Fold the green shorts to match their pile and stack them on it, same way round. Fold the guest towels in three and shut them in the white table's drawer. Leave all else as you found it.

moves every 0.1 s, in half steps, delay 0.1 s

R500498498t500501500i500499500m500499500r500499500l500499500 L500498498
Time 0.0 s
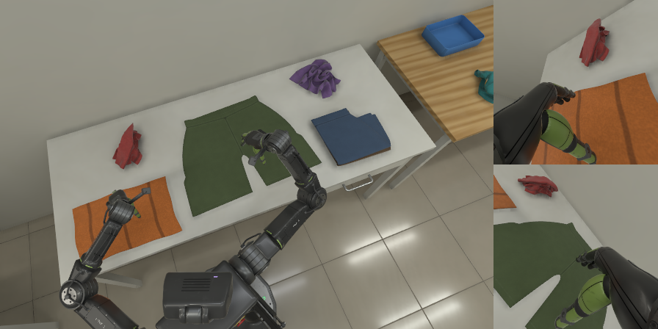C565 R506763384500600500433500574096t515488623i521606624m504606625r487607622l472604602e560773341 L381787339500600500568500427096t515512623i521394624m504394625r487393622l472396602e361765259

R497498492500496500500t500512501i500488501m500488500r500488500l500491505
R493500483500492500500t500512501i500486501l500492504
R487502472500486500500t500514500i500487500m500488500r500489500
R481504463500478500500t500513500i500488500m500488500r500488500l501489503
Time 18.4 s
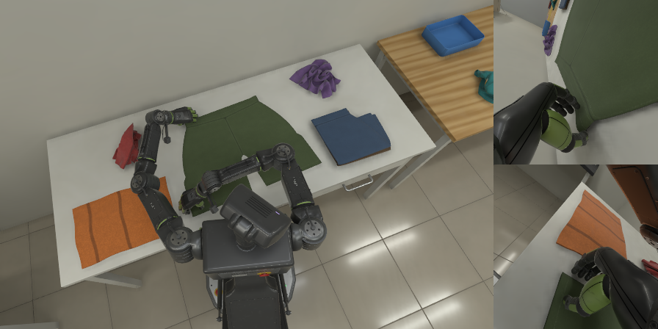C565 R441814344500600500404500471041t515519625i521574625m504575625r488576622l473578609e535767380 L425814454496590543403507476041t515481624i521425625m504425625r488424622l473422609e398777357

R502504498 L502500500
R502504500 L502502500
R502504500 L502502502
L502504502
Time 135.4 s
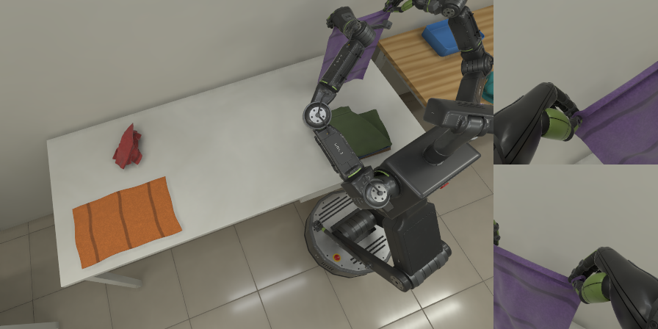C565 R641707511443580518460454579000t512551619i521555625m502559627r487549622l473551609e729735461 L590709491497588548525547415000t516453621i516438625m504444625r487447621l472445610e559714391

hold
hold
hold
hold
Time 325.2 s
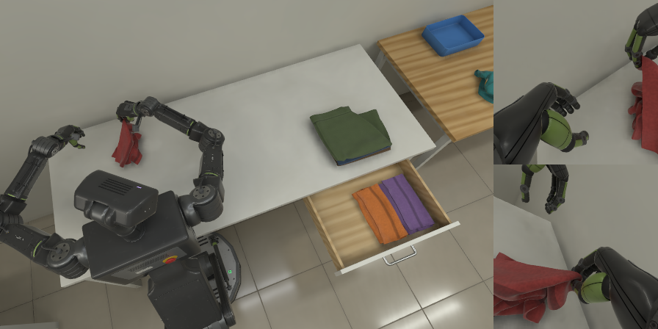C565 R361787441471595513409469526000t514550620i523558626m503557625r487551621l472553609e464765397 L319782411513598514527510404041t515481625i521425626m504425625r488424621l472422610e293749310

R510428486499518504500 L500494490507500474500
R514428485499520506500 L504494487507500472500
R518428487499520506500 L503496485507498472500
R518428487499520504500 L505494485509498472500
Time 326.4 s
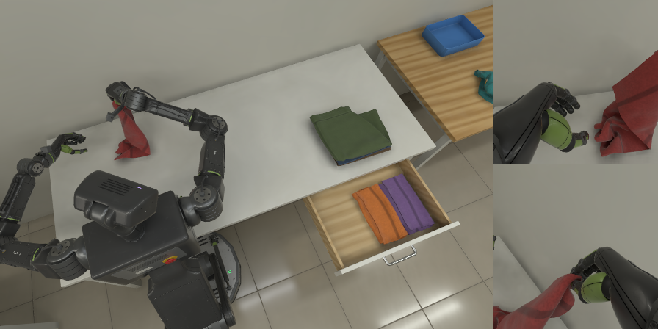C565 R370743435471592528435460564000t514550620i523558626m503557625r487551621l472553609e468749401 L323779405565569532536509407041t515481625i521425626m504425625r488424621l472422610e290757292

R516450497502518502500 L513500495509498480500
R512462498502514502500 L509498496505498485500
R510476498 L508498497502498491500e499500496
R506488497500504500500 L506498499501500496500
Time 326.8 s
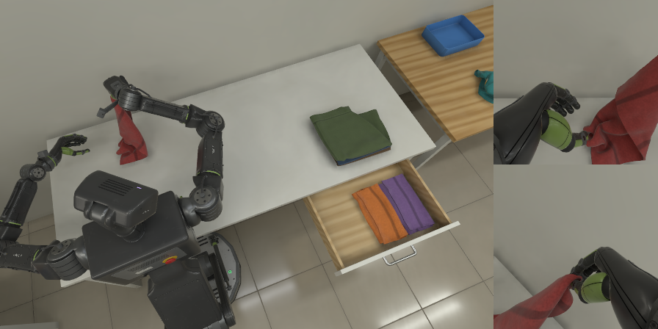C565 R373734435474591533444458571000t514550620i523558626m503557625r487551621l472553609e465743402 L326779404573558536539509408041t515481625i521425626m504425625r488424621l472422610e290760289

L504496499
hold
hold
hold
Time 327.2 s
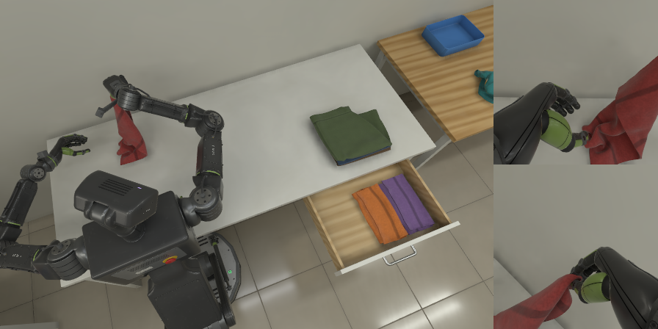C565 R373733435474591533444458572000t514550620i523558626m503557625r487551621l472553609e465742402 L326779404574557536539508408041t515481625i521425626m504425625r488424621l472422610e290760289

R504498499
L504498499
hold
hold
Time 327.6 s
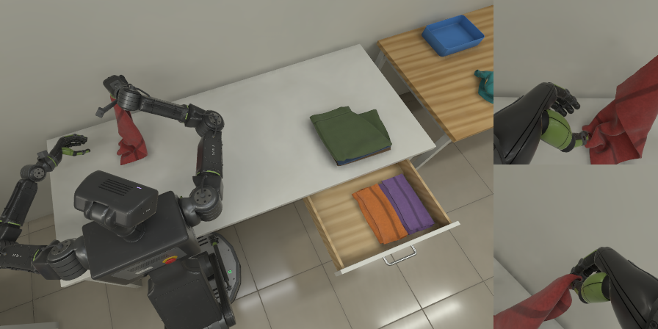C565 R373733435474591533444458572000t514550620i523558626m503557625r487551621l472553609e465742402 L326779404573557536539508408041t515481625i521425626m504425625r488424621l472422610e290760289

L504496499
hold
hold
hold
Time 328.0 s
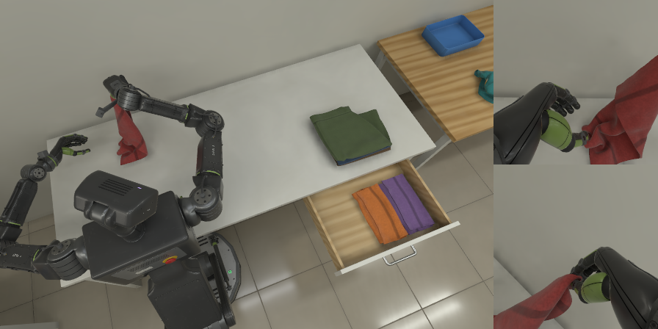C565 R373734435474591533444458572000t514550620i523558626m503557625r487551621l472553609e465742402 L326779404573557536539508408041t515481625i521425626m504425625r488424621l472422610e290760289

hold
hold
hold
hold
hold
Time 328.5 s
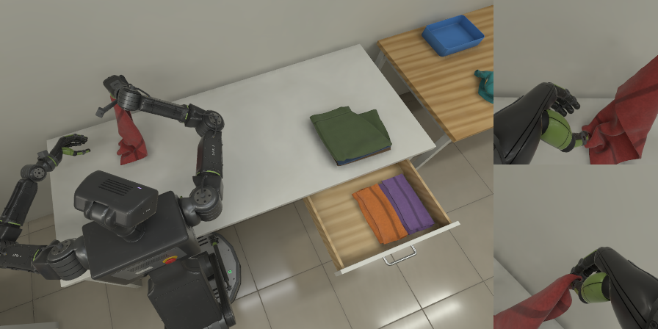C565 R373734435474591533444458572000t514550620i523558626m503557625r487551621l472553609e465742402 L326779404573557536539508408041t515481625i521425626m504425625r488424621l472422610e290760289

hold
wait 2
R506488499502496500500 L504492497
R508478499502490502500 L503484495502500498500
R512464498500484502500 L503474495
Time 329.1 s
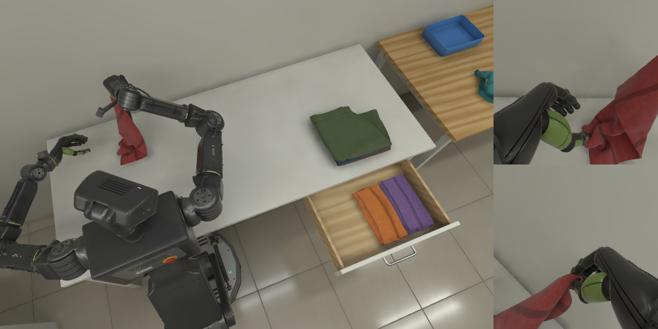C565 R373733435474591533443458571000t514550620i523558626m503557625r487551621l472553609e465742402 L326778404574557536539508408041t515481625i521425626m504425625r488424621l472422610e290759289

R514456497500480500500 L505468495503500495500
R516450497500476500500 L505462495503500495500
R516450497500474502500 L505462493503502495500
R516450497500474502500 L503462493503502495500
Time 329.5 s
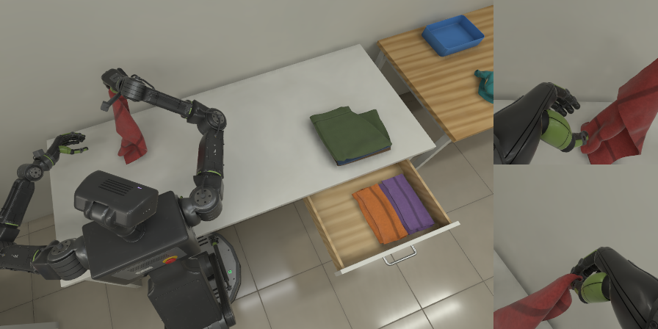C565 R375725434470591529433458562000t514550620i523558626m503557625r487551621l472553609e468738402 L327772403575554537539509408041t515481625i521425626m504425625r488424621l472422610e290758288

R516452497500474502500 L505464493503500495500
R515456495500474502500 L505466493501500496500
R517458495500474502500 L505468493501500494500
R517460495500472502500 L505470493503500495500
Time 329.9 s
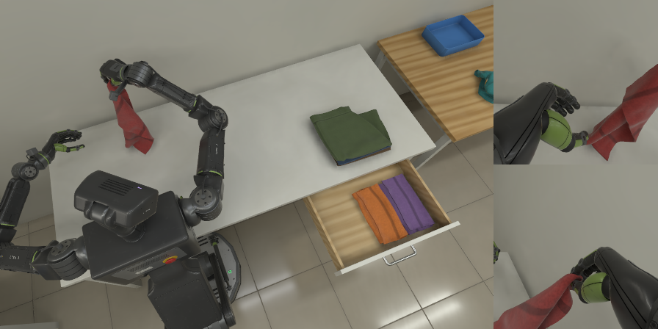C565 R378715433464590523423457547000t514550620i523558626m503557625r487551621l472553609e469735402 L327765402577551538539509408041t515481625i521425626m504425625r488424621l472422610e289756287

R516464497500472500500 L505472493503500495500
R515466495500474500500 L503472495
R515466495500474500500 L503472495501502496500
R515468495500474500500 L505472493
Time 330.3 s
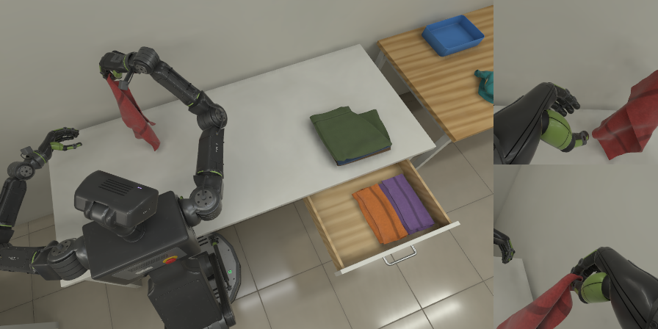C565 R380708432460590515415457531000t514550620i523558626m503557625r487551621l472553609e468731402 L328759401579548539539509409041t515481625i521425626m504425625r488424621l472422610e289755286

R515468495500474502500 L505474493502500498500
R515472493500472500500 L505474493503500495500
R515472493500472500500 L505478493
R513476495500476500500 L503480493501500496500
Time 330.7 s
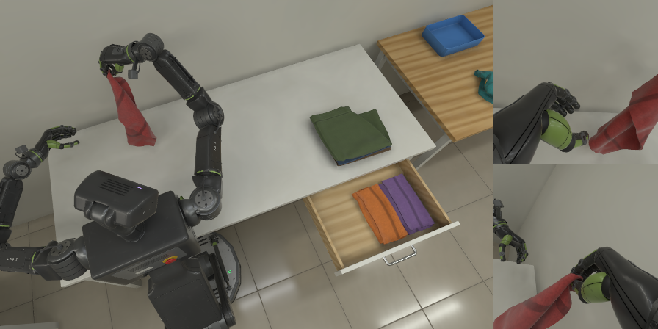C565 R383702431458590506411457513000t514550620i523558626m503557625r487551621l472553609e466727402 L328754400581545539539509408041t515481625i521425626m504425625r488424621l472422610e288754286

R511480496500478500500 L503482495
R509484496500482500500 L503486495502500498500
R509488496500488500500 L503490495
R508494497500494500500 L504494497
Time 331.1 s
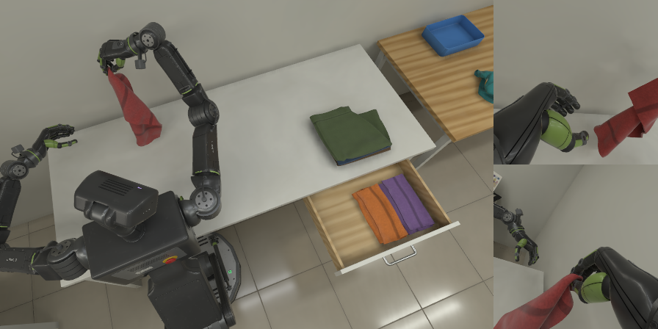C565 R385698430457590499410457498000t514550620i523558626m503557625r487551621l472553609e462723401 L328750399582543539539509409041t515481625i521425626m504425625r488424621l472422610e288753285

hold
hold
R502498498
R502498498
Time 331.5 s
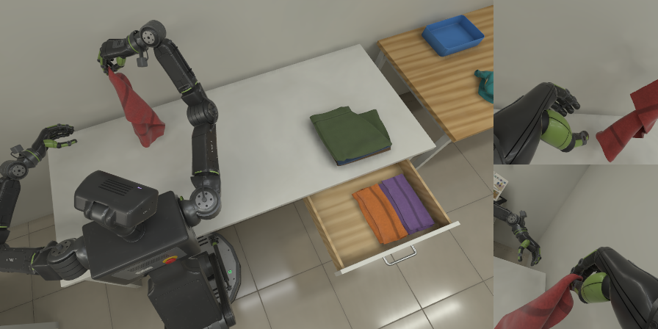C565 R385697430457590498410457495000t514550620i523558626m503557625r487551621l472553609e462722401 L328750399582542539539509409041t515481625i521425626m504425625r488424621l472422610e288753285

hold
hold
B499499500
B494494500
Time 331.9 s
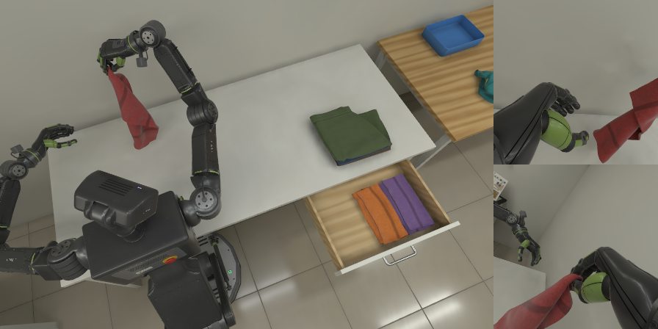C565 R385697430458591498410458495000t514550620i523558626m503557625r487551621l472553609e461722401 L328750399582542539539509409041t515481625i521425626m504425625r488424621l472422610e288753285

B487486500
B480477500
B474470500
B468464500
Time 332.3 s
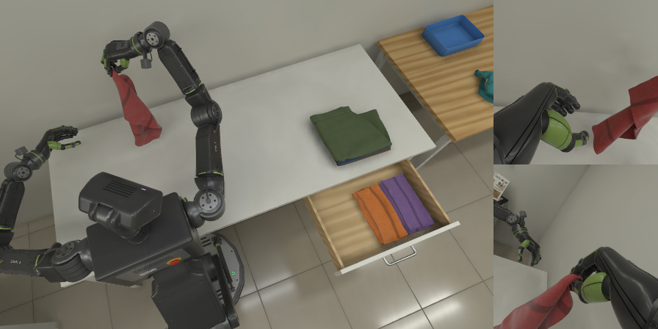C565 R391697427458591498409458495000t514550620i523557626m503557625r487551621l472553609e469722399 L334750397582542539539509408041t515481625i521425626m504425625r488424621l472422610e295753282

L504496499500500500500 B463459500
B459455500
B457452500
B455450500
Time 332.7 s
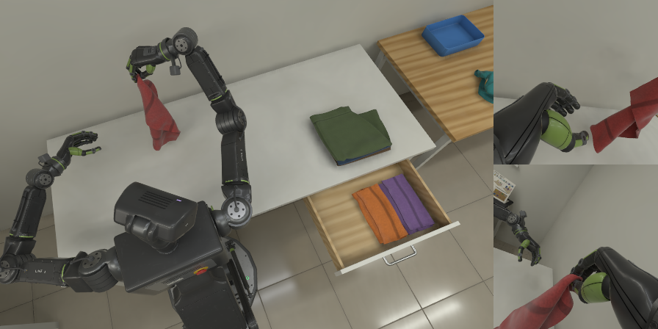C565 R414697420458591498410458495000t514550620i523557626m503557625r487551621l472553609e490722391 L357750389582542539539509408041t515481625i521425626m504425625r488424621l472422610e317753275

B454449500
B454449500
B457451500
B460455500
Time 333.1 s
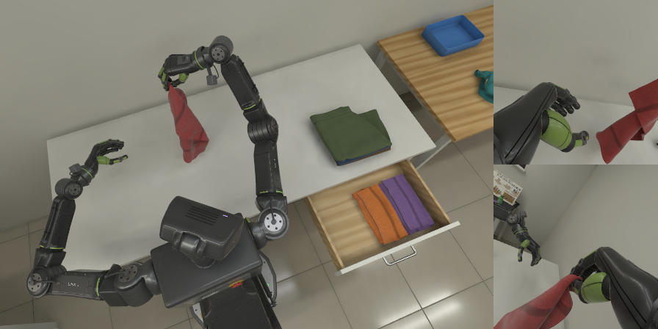C565 R442697410457590498410457495000t514550620i523557626m503557625r487551621l472553609e518722382 L385750380582542539539509408041t515481625i521425626m504425625r488424621l472422610e344753266

B464460500
B468465501
B474471501
B481478500
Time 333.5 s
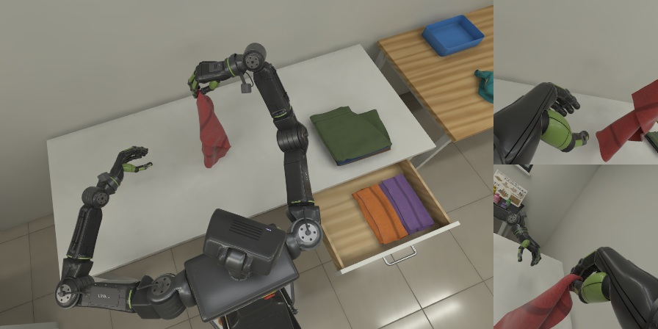C565 R464697403457590498410457495000t514550620i523557626m503557625r487551621l472553609e540722374 L407750372582542539539509408041t515481625i521425626m504425625r488424621l472422610e367753258

B488486499
B494494500
hold
hold
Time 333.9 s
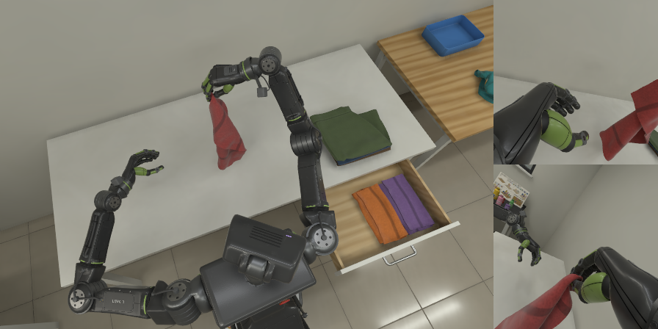C565 R473697400457590498410457496000t514550620i523557626m503557625r487551621l472553609e548722371 L416750369582542539539509408041t515481625i521425626m504425625r488424621l472422610e375753255

hold
hold
hold
hold
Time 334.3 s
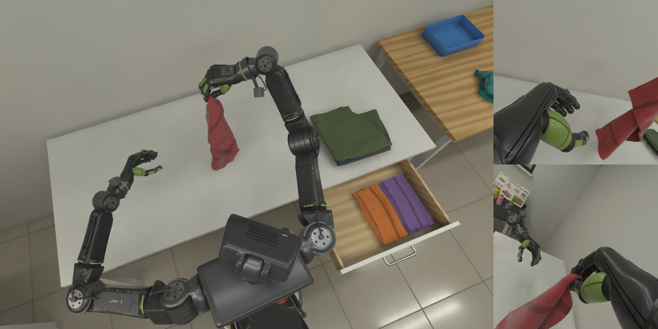C565 R472697400458591498410458495000t514550620i523557626m503557625r487551621l472553609e548722371 L415750369582542539539509409041t515481625i521425626m504425625r488424621l472422610e375753255

hold
hold
hold
hold
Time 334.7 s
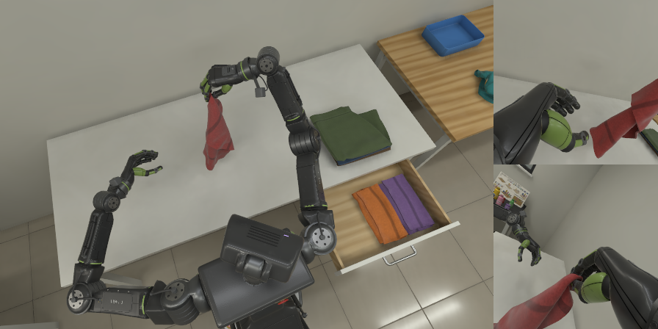C565 R472697400458591498410457495000t514550620i523557626m503557625r487551621l472553609e548722371 L415750369582542539539509409041t515481625i521425626m504425625r488424621l472422610e375753255

hold
hold
hold
hold
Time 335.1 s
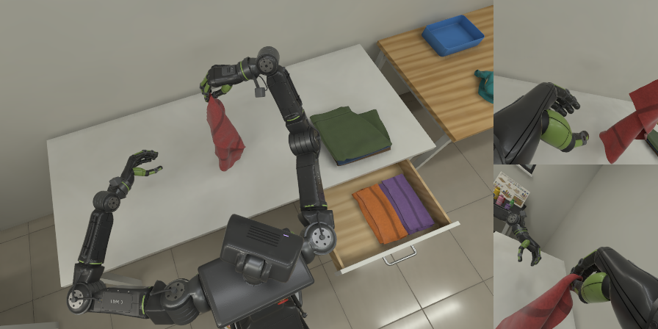C565 R472697400458591498410457495000t514550620i523557626m503557625r487551621l472553609e548722371 L415750369582542539539509409041t515481625i521425626m504425625r488424621l472422610e375753255

hold
hold
hold
hold
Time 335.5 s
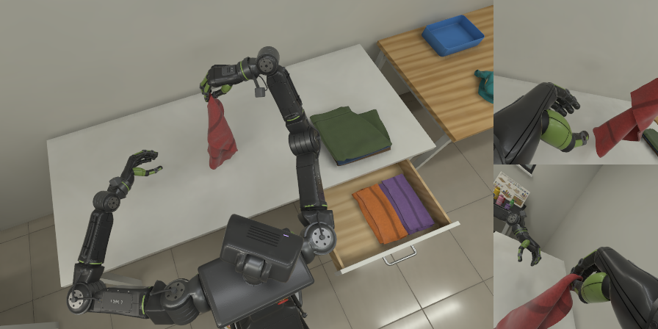C565 R472697400458591498410458495000t514550620i523557626m503557625r487551621l472553609e548722371 L415750369582542539539509409041t515481625i521425626m504425625r488424621l472422610e375753255

hold
hold
hold
hold
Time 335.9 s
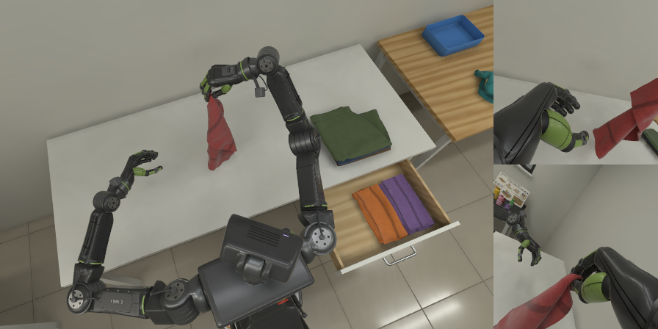C565 R472697400458591498410457495000t514550620i523557626m503557625r487551621l472553609e548722371 L415750369582542539539509409041t515481625i521425626m504425625r488424621l472422610e375753255

hold
hold
hold
hold
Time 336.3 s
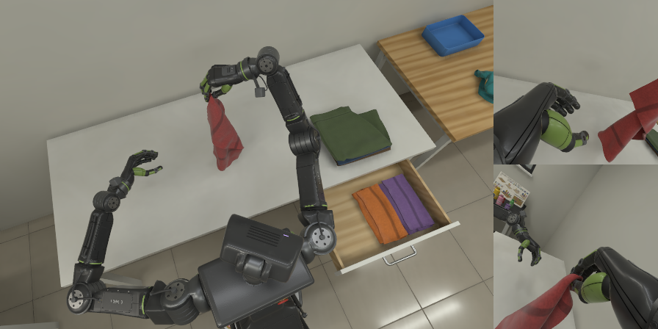C565 R472697400458591498410457495000t514550620i523557626m503557625r487551621l472553609e548722371 L415750369582542539539509409041t515481625i521425626m504425625r488424621l472422610e375753255

hold
hold
hold
hold
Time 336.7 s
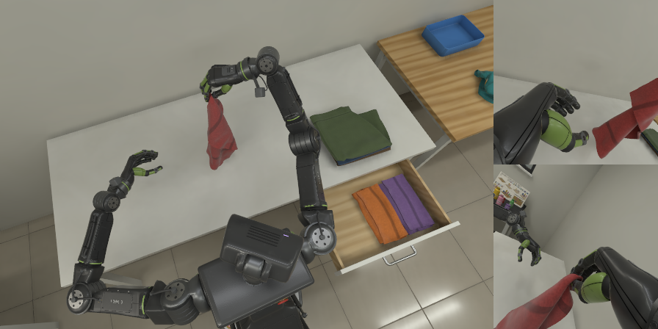C565 R472697400458591498410457495000t514550620i523557626m503557625r487551621l472553609e548722371 L415750369582542539539509409041t515481625i521425626m504425625r488424621l472422610e375753255

hold
hold
hold
hold
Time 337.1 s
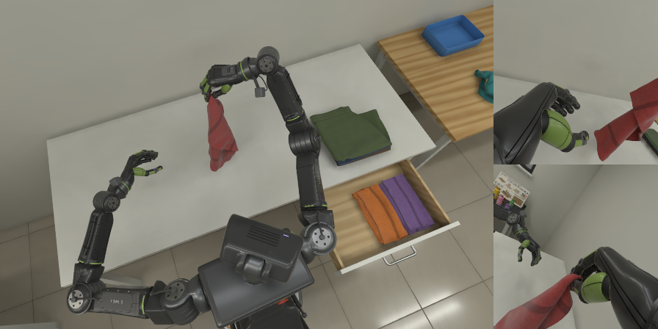C565 R472697400458591498410457495000t514550620i523557626m503557625r487551621l472553609e548722371 L415750369582542539539509409041t515481625i521425626m504425625r488424621l472422610e375753255

hold
hold
hold
hold
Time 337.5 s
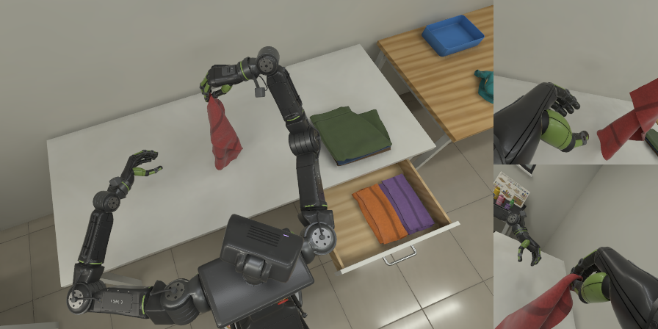C565 R472697400458591498410458495000t514550620i523557626m503557625r487551621l472553609e548722371 L415750369582542539539509409041t515481625i521425626m504425625r488424621l472422610e375753255

hold
hold
hold
hold
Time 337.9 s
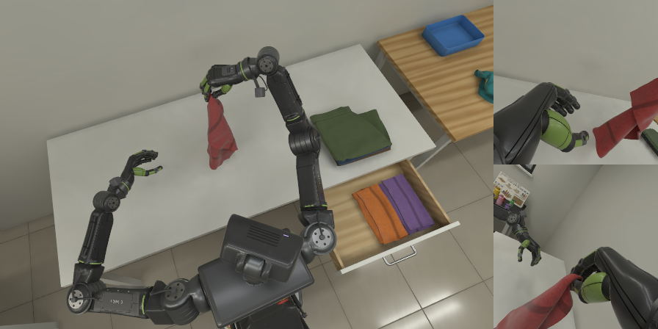C565 R472697400458591498410457495000t514550620i523557626m503557625r487551621l472553609e548722371 L415750369582542539539509409041t515481625i521425626m504425625r488424621l472422610e375753255

hold
hold
hold
hold
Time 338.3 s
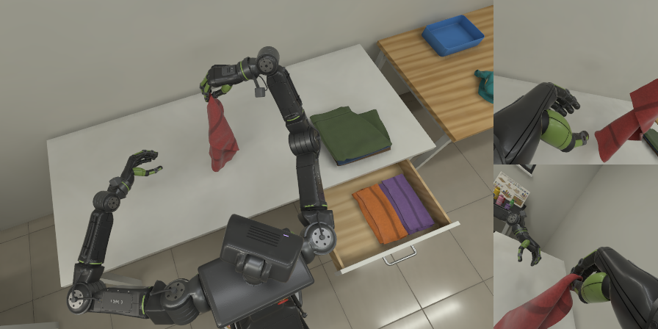C565 R472697400458591498410458495000t514550620i523557626m503557625r487551621l472553609e548722371 L415750369582542539539509409041t515481625i521425626m504425625r488424621l472422610e375753255

hold
hold
hold
hold
